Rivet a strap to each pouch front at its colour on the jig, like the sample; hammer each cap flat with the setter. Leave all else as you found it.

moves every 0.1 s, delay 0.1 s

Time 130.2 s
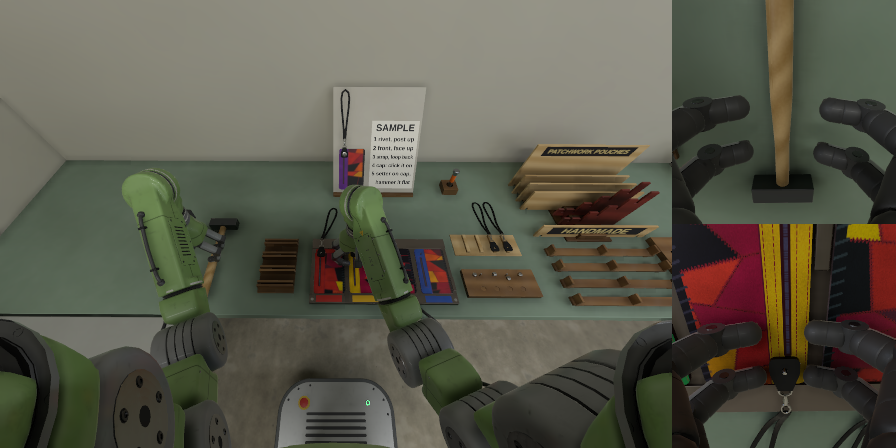C554 R515673343500600500400500500028t518478630i518522630m482522630r482478630e541632274 L411658338500600499400500504045t518531631i518469631m482470630r482531630e441623273 E500554

R501499499
R501492499
R502482500m500499500
R510475500
R521473500
R535481500
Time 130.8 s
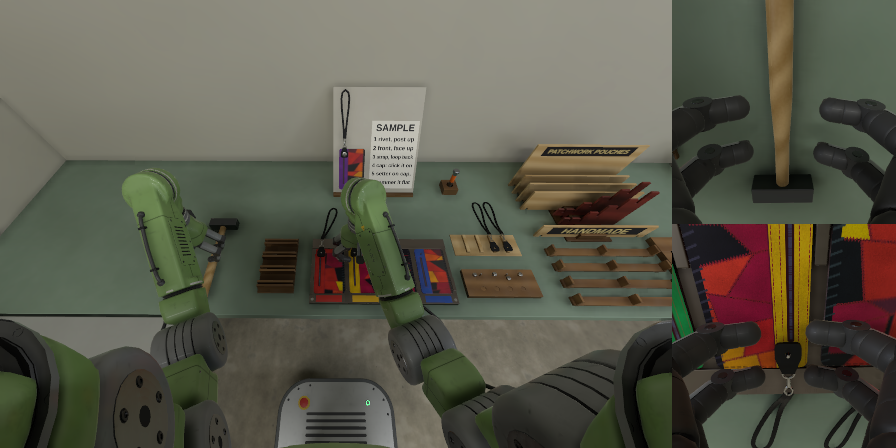C554 R517666343500600500400500500029t518478630i518522631m482522630r482478630e541629274 L411659338500600499400500504045t518531631i518469631m482470630r482531630e441623272 E500554

R546492501
R551499502
R552500502
R552500501
R552499501
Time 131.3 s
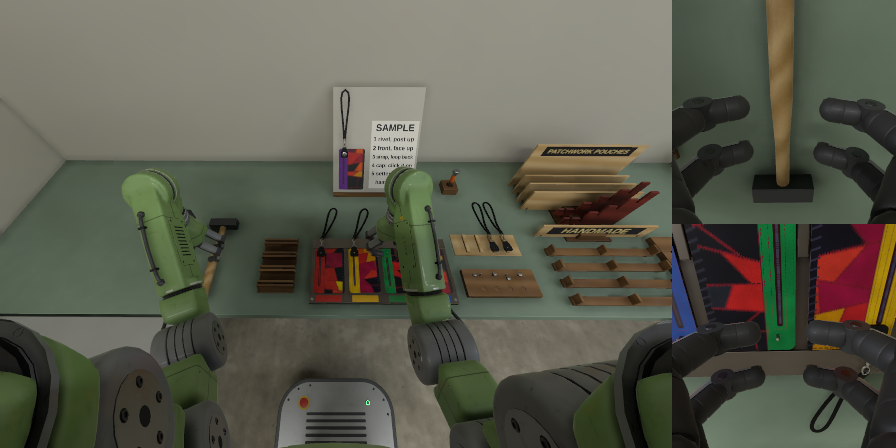C554 R541661345499600500400499499029t518478630i518522631m482522630r482478630e549625273 L411658338500600499400500504045t518531631i518469631m482470630r482531630e440623273 E500554

R551499501
R551499501
R552499502
R552500502
R551500501
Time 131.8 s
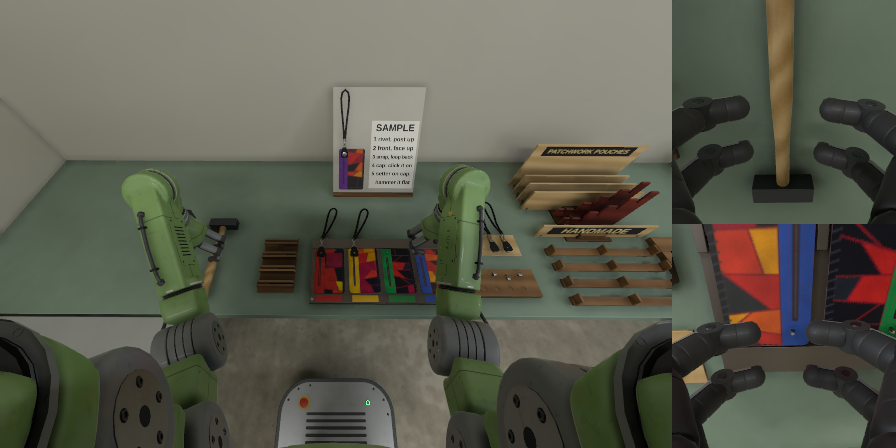C554 R569661346500600500400500499029t518478630i518522631m482522630r482478630e557624274 L411658338500600499400500504045t518531631i518469631m482470630r482531630e440623273 E500554

R551499501
R551498501
R551499501
R552499502
R551499502
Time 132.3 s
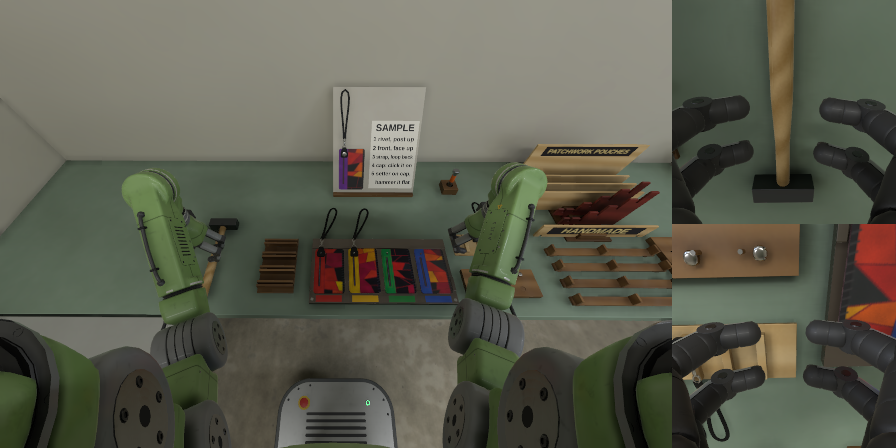C554 R598661347500600500400499500029t518478630i518522631m482522630r482478630e568621280 L411658338500600499400500504045t518531631i518469631m482470630r482531630e440623273 E500554

R547502501
R540506501
R526510500
R511513500
R502510499
